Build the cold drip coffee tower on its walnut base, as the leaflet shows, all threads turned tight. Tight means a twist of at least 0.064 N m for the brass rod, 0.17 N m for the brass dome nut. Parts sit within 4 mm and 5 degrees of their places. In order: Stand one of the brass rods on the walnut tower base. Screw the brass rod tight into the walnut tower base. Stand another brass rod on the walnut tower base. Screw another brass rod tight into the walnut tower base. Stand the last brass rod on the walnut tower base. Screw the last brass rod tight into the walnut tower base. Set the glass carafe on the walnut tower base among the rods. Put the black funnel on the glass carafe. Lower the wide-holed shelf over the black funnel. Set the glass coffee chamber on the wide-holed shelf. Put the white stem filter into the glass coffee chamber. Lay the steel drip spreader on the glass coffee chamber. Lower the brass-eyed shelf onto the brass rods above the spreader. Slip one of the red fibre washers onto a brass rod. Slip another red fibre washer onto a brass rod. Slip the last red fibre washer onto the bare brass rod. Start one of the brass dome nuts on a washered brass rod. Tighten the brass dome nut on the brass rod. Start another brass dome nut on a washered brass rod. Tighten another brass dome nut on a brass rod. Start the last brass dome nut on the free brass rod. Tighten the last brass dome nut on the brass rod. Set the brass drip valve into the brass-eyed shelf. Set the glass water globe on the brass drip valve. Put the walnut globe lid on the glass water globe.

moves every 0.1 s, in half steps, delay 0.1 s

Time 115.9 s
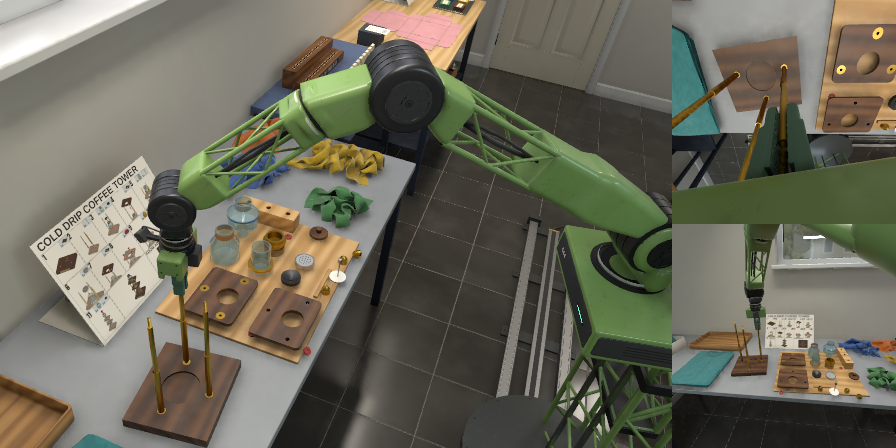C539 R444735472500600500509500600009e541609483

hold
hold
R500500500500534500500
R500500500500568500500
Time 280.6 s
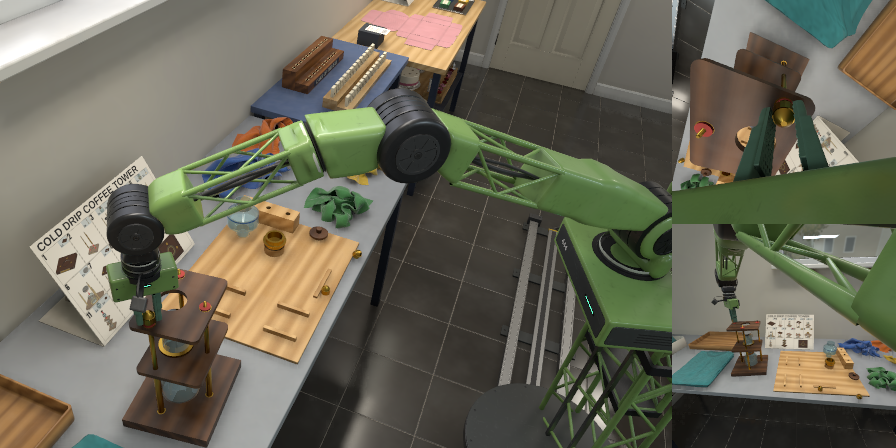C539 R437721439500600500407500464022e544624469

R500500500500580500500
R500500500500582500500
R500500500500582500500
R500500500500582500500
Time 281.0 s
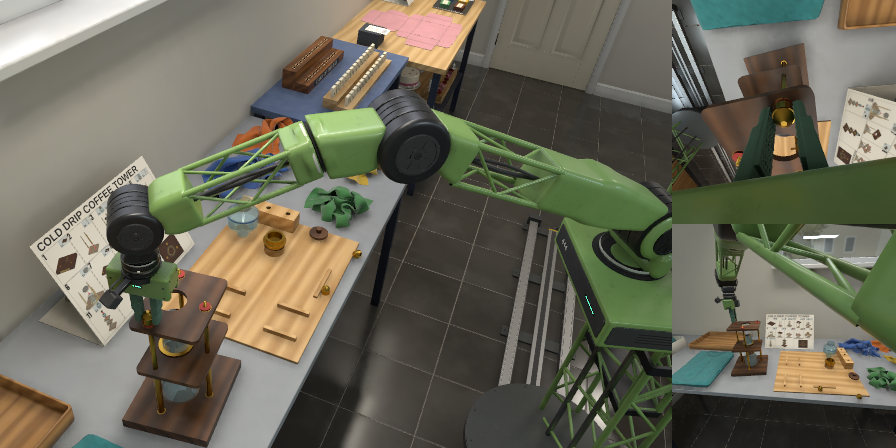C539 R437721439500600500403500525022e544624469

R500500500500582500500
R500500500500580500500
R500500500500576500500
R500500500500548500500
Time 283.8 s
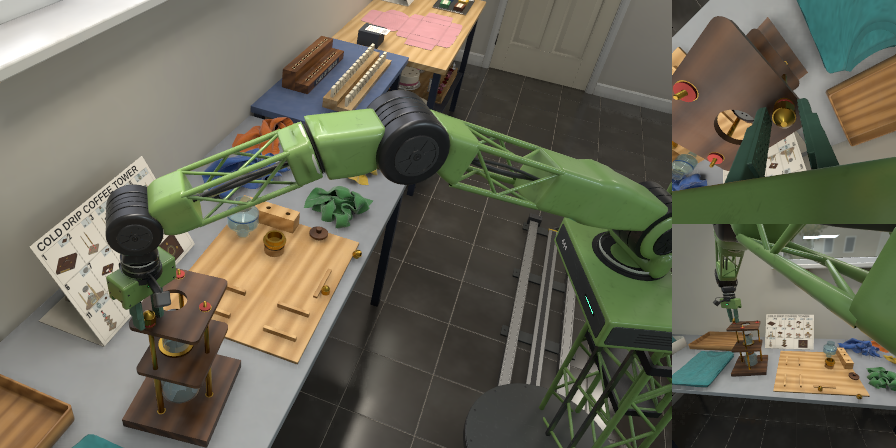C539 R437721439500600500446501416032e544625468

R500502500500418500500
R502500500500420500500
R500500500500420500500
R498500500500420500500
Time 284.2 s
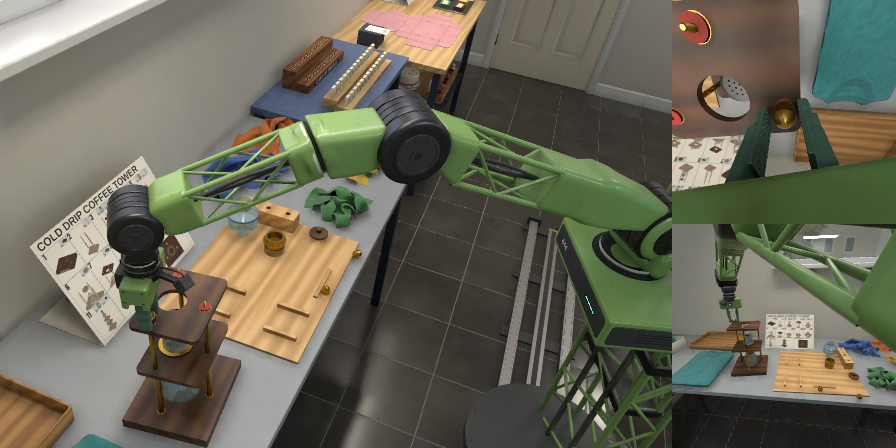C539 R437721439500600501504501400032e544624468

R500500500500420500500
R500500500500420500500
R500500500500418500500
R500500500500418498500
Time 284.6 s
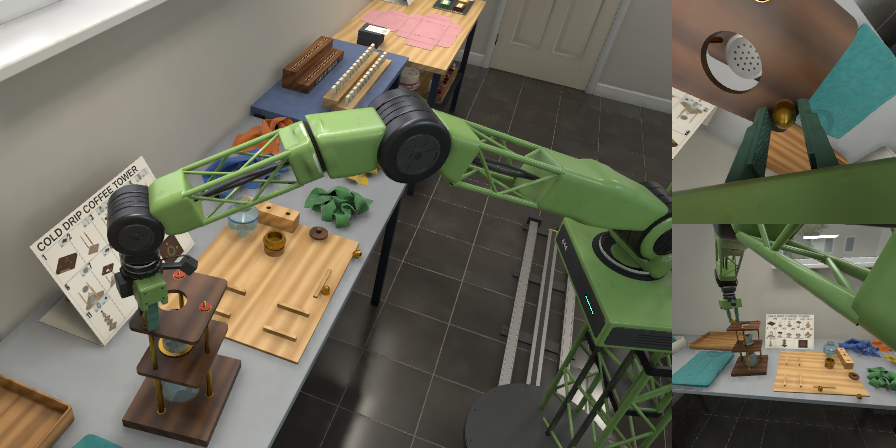C539 R437721439500600500561500420032e544624468

R500500500500420498500
R500500500500420500500
R500500500500420500500
R500498500500420500500
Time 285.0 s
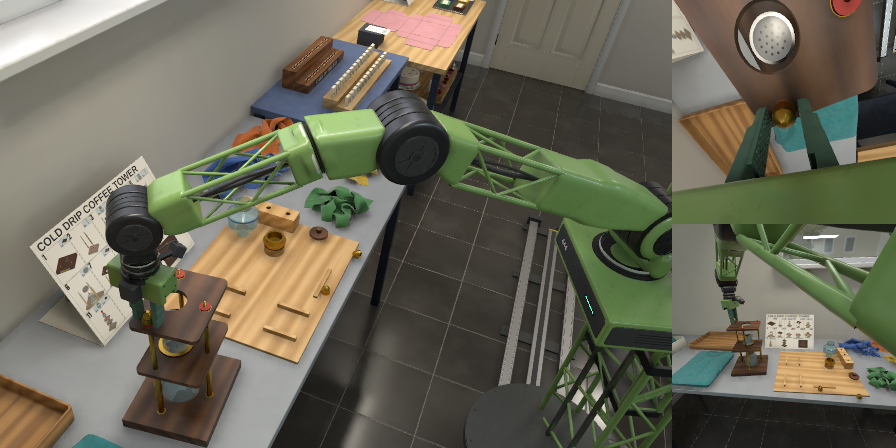C539 R437721439500600500595500470032e544625468

R500502500500420500500
R500500500500418500500
R500498500500418500500
R500500500500420500500
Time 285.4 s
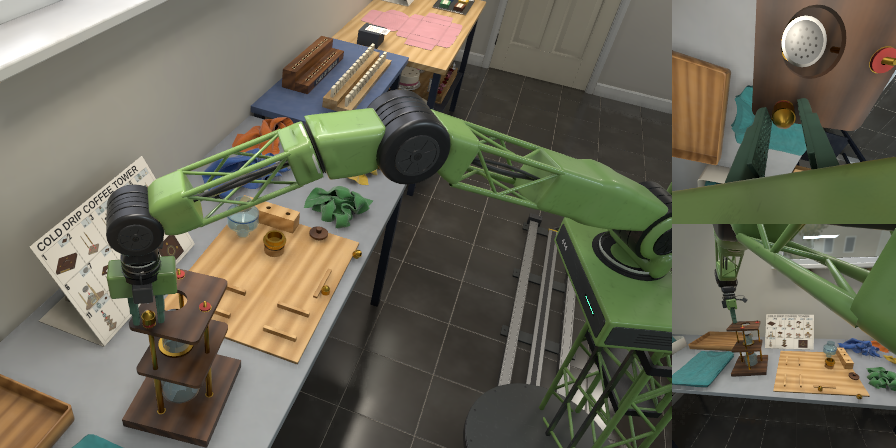C539 R437721439500600501595500530032e544625468

R500500500500420500500
R500500500500420500500
R500502500500420500500
R500500500500424500500
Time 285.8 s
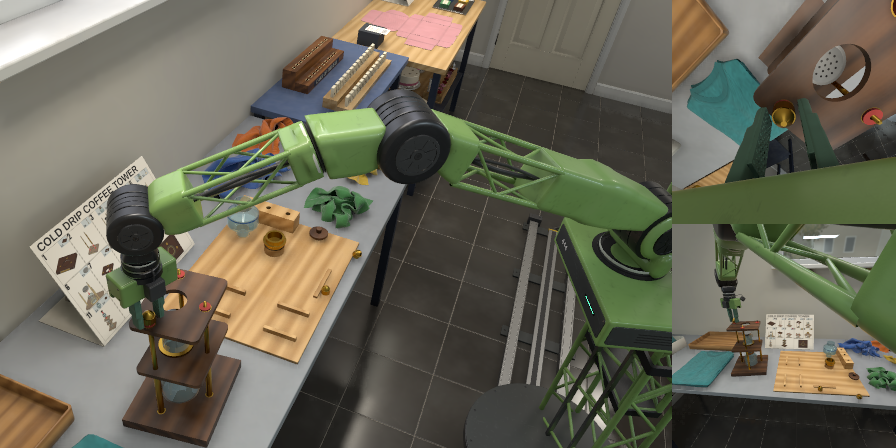C539 R437721439500600501567500574032e544625468

R500498500500452500500
R500500500
hold
R500500500500500500468
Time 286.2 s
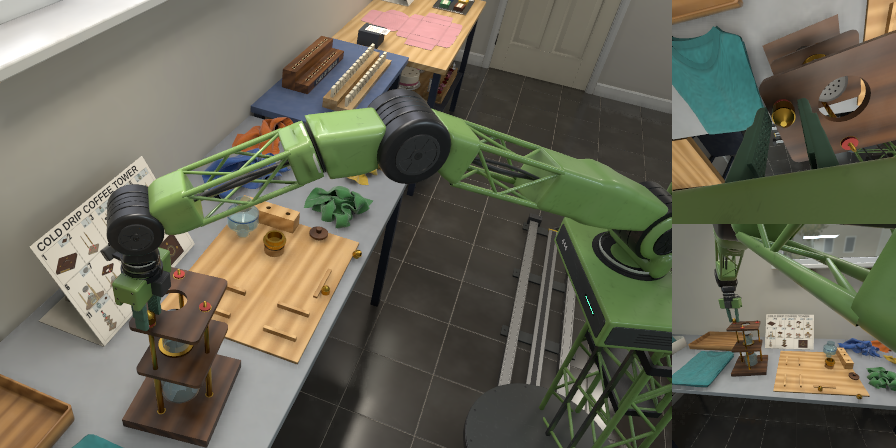C539 R437721439500600501529499596032e544624468

hold
hold
hold
R500500500500506500500
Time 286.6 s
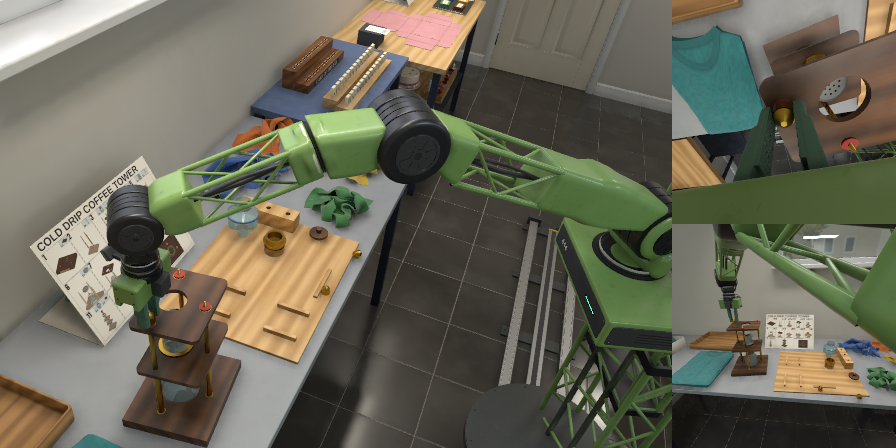C539 R437721438500600501529499596023e544624468

R500500500500534500500
R500500500500564500500
R500500500500578500500
R500500500500582500500
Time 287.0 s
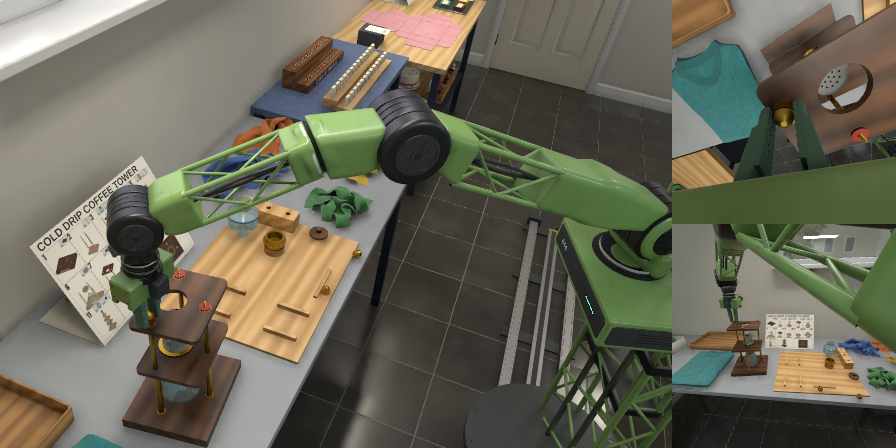C539 R437721438500600501545500589022e544625468

R500500500500582500500
R500500500500580500500
R500500502500580500500
R500500502500582500500
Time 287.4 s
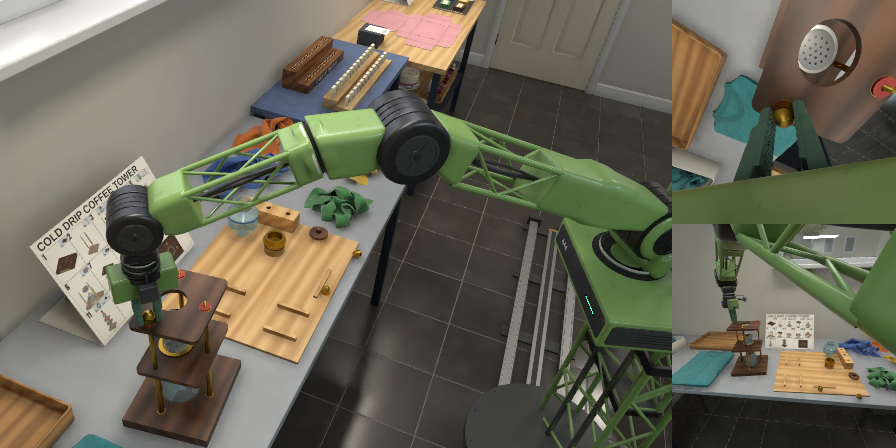C539 R437721438500600501591500541022e544625468

R500500500500582500500
R500500500500580500500
R500500500500580500500
R500500502500580500500
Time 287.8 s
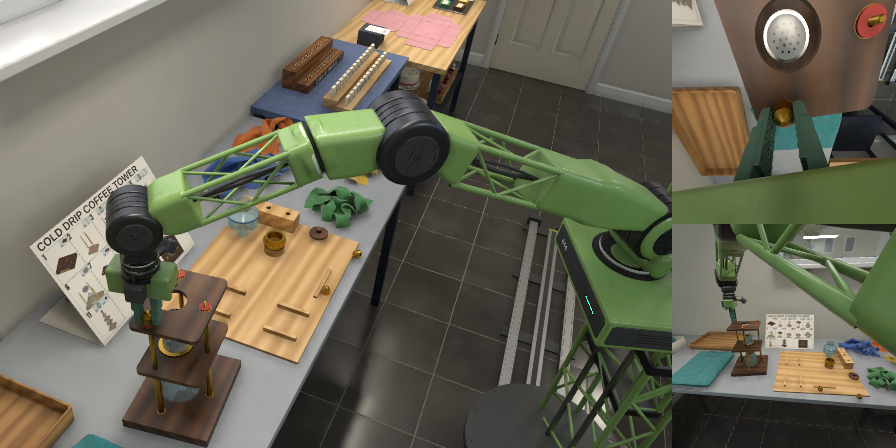C539 R437721438500600500599500488022e544625468

R500500502500580500500
R500500502502582500500
R502500500502582500500
R502500500500580500500
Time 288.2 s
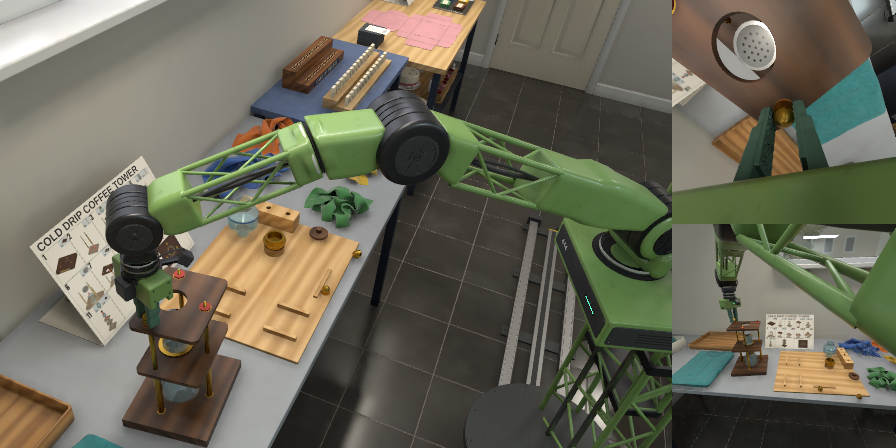C539 R437721438500600500569500428022e544625468

R502500500500580500500
R500500502502580500500
R502500502502580500500
R502500500502582500500
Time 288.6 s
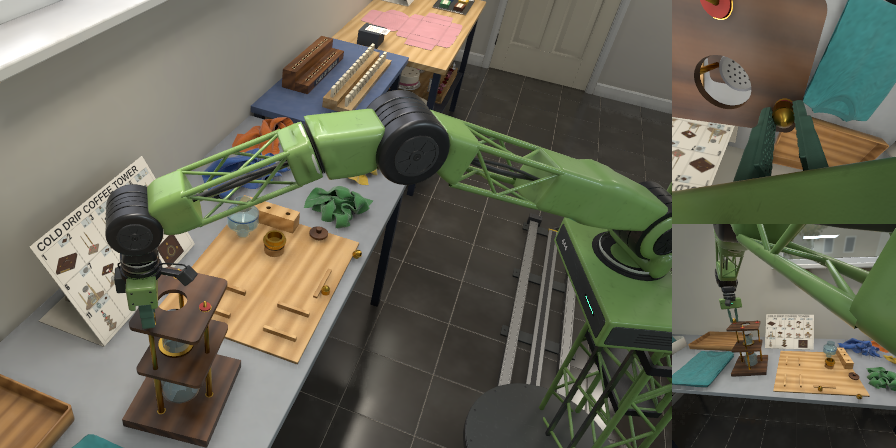C539 R437721438500600500523500403022e544625469

R502500500502582500500
R502500500502580500500
R502500502502580500500
R502500502502580500500
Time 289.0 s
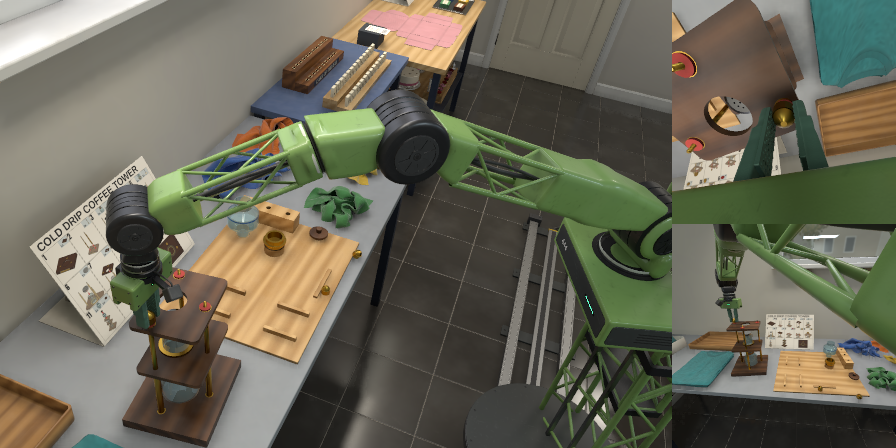C539 R437721438500600500456500410022e544625469

R502500500502582500500
R502500500502582500500
R502500500500580500500
R500500500500580500500
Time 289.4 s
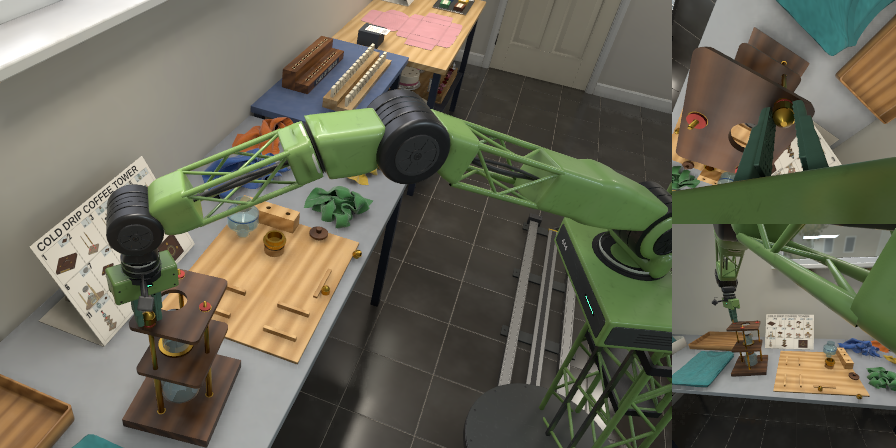C539 R437721439500600500412500452022e544625469

R500500500502580500500
R500500500500580500500
R500500500500582500500
R500500500500582500500
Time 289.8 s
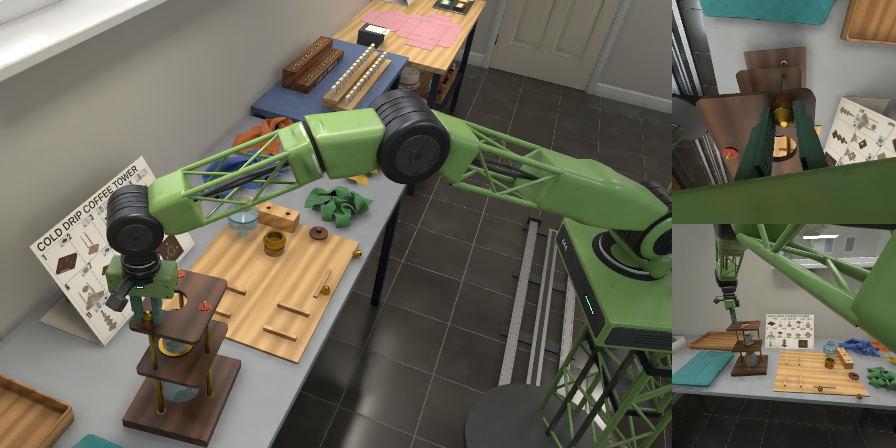C539 R437721439500600500401500510022e544625469

R500500500500580500500
R500500500500580500500
R500500500500580500500
R500500500500576500500
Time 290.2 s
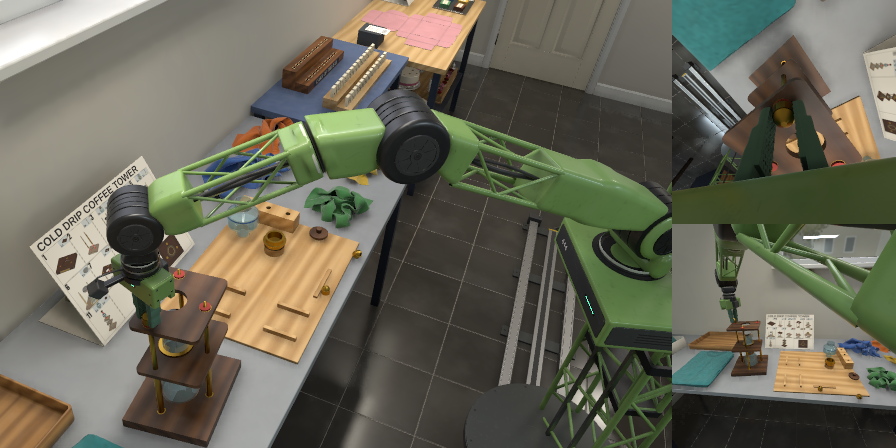C539 R437721439500600500420500560022e544625469

R500500500500548500500
hold
hold
hold
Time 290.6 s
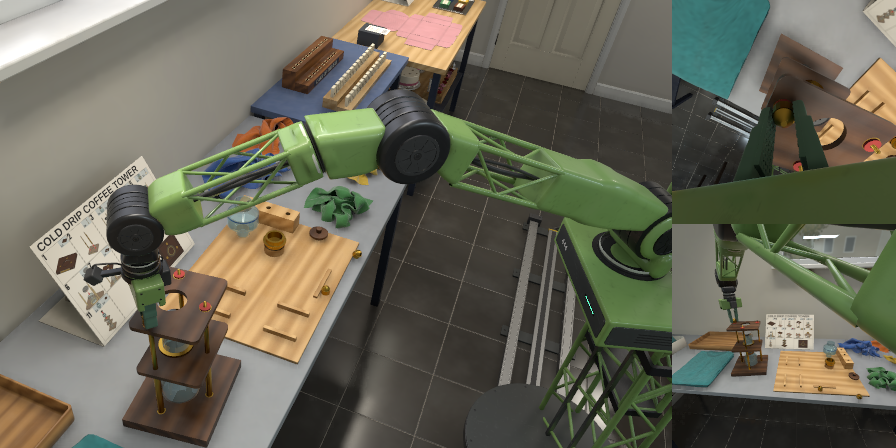C539 R437721439500600500453500588022e544625469

R500500500500500500510
hold
hold
hold
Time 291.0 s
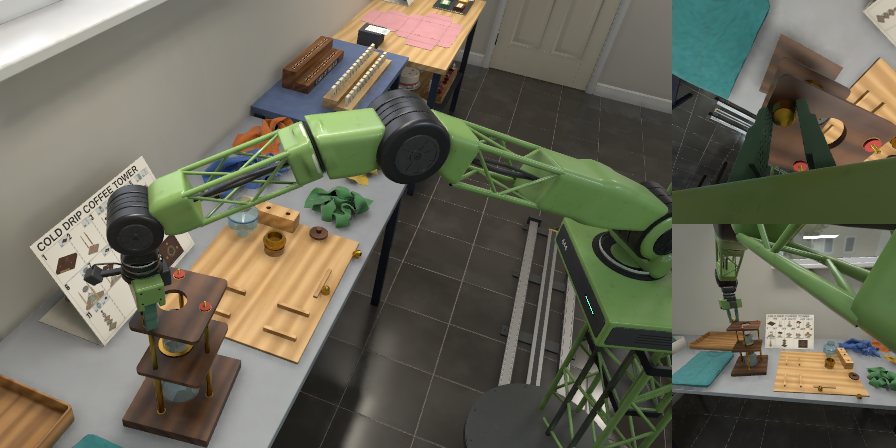C539 R437721439500600500453500588030e544625469

R500500500500482500500
R500500500500450500500
R500500500500426500500
R500500500500420500500
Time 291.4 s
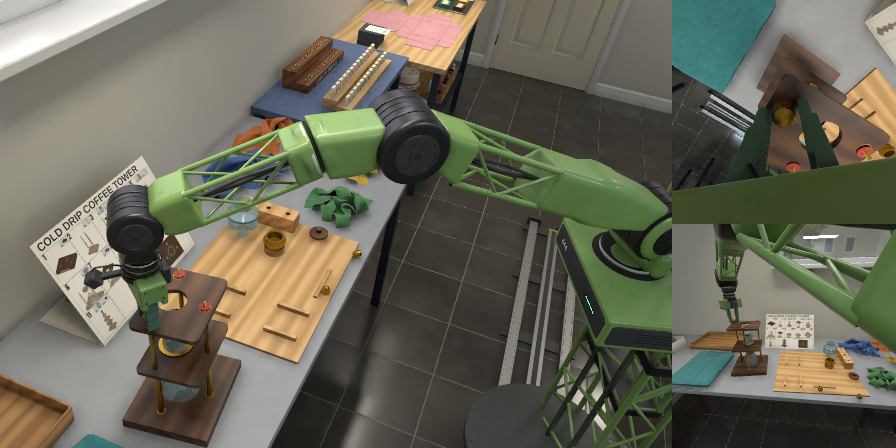C539 R437721439500600500438500579032e544625469

R500500500500420500500
R500500500500418500500
R500500500500418500500
R500500500500420500500
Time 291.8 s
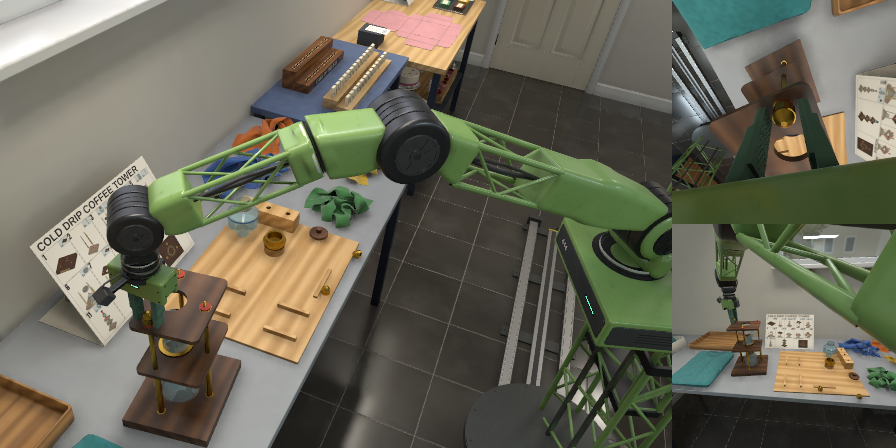C539 R437721439500600500404500529032e544625468

R500500500500420500500
R500500500500420500500
R500500500500420500500
R500500500500420500500
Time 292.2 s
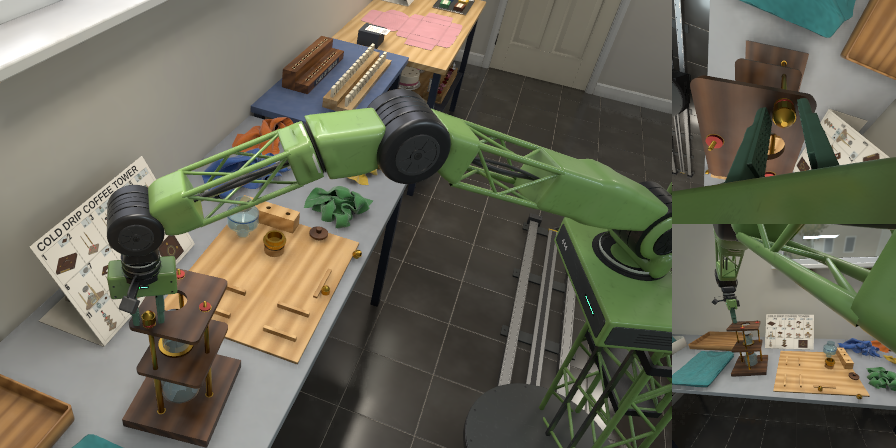C539 R437721439500600500405500469032e544624468

R500500500500418500500
R500500500500418498500
R500500500500420498500
R500500500500420500500
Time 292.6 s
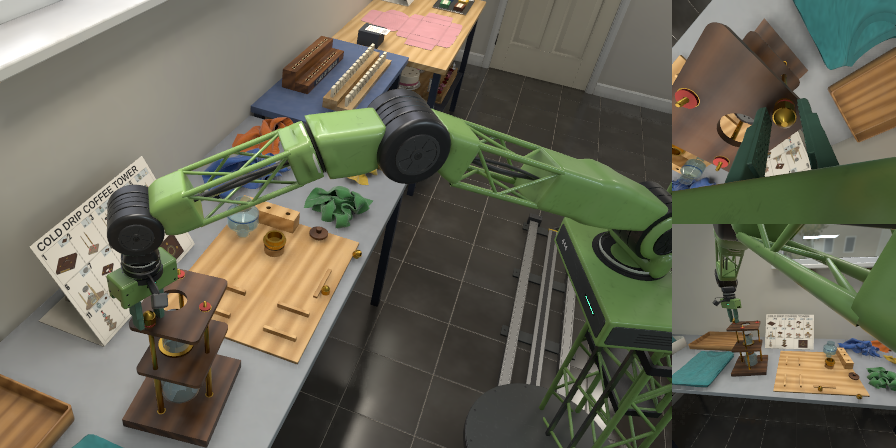C539 R437721439500600500440500420032e544625468

R500500500500420500500
R500500500500420500500
R500502500500420500500
R502498500500418500500
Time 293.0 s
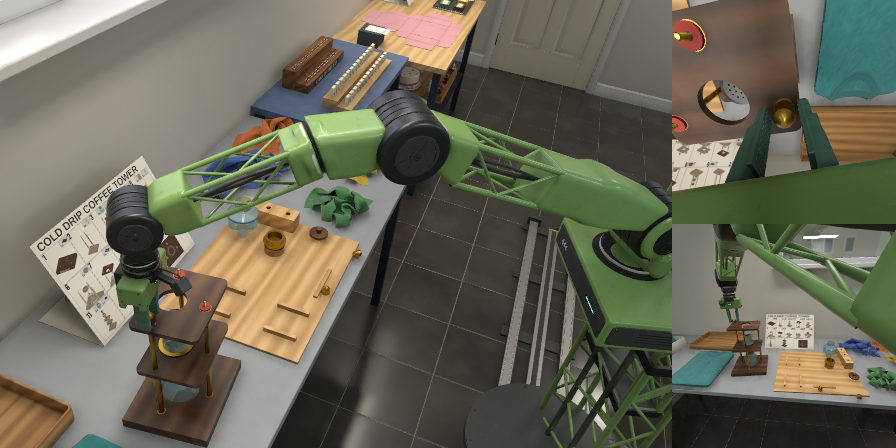C539 R437721439500600500496500400032e544625468

R500498500500418500500
R500502500500420500500
R500500500500420500500
R500498500500420500500
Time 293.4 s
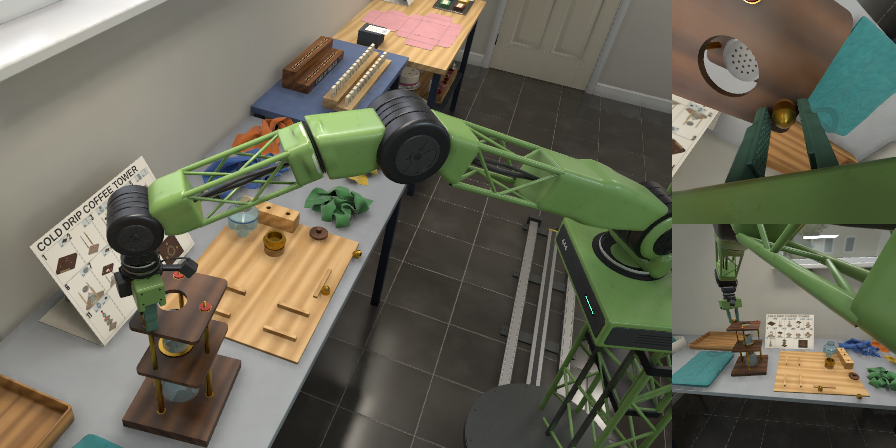C539 R437721439500600500555500416032e544625468

R500500500500420500500
R500502500500420500500
R500500500500418500500
R500500500500418500500
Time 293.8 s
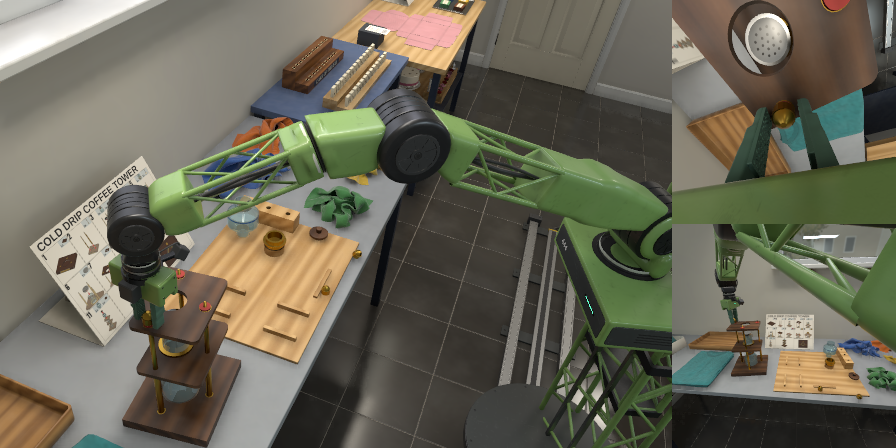C539 R437721439500600500593500462032e544624468

R500500500500420500500
R500498500500420500500
R500500500500420500500
R500502500500420500500
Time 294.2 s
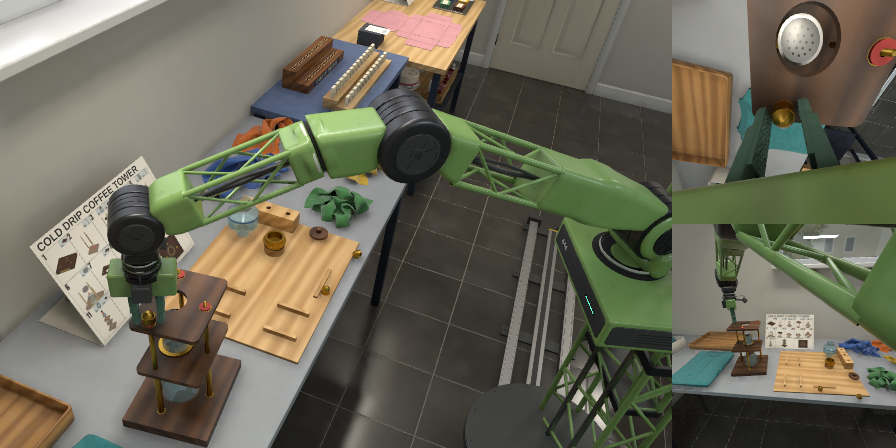C539 R437721439500600500599500515032e544624469

R500500500500420500500
R500500500500418500500
R500500500500418500500
R500500500500420500500
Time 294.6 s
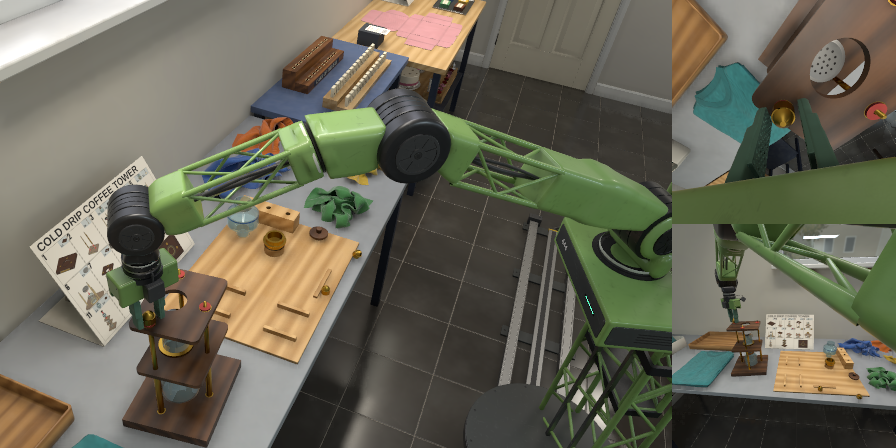C539 R437721439500600500567500575032e544624469

R500500500500438500500
R500500500500470500500
hold
hold
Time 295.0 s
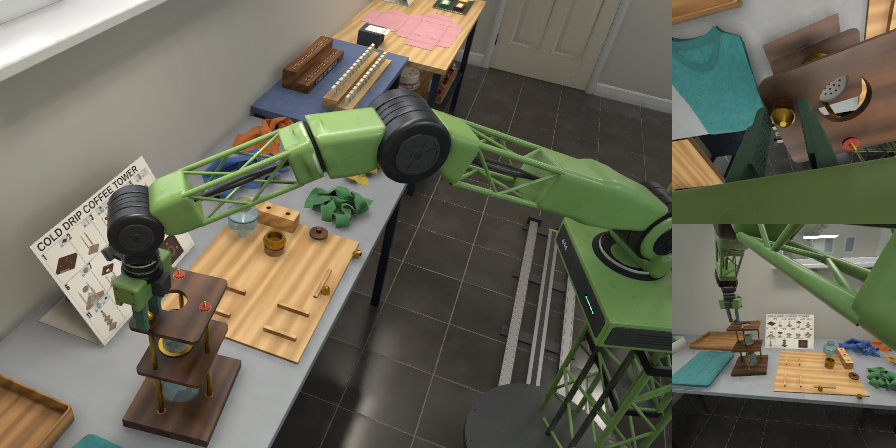C539 R437721439500600500529500596032e544624469

R500500500500500500468
hold
hold
hold
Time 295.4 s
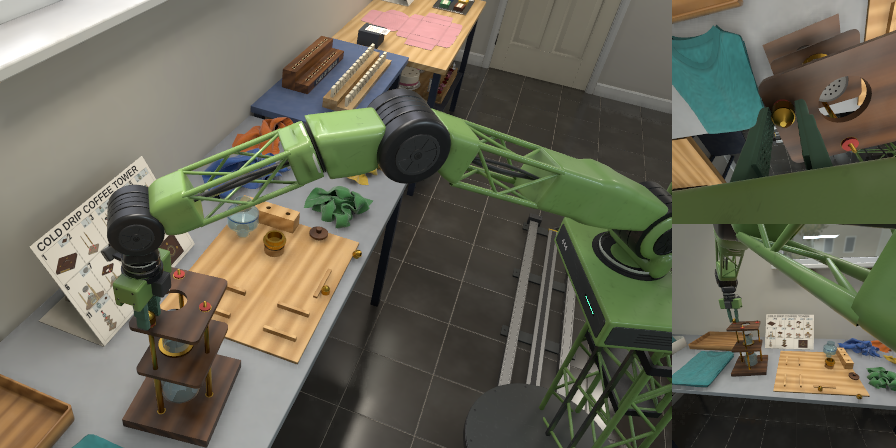C539 R437721438500600500529500596023e544624468

hold
hold
R500500500500518500500
R500500500500552500500
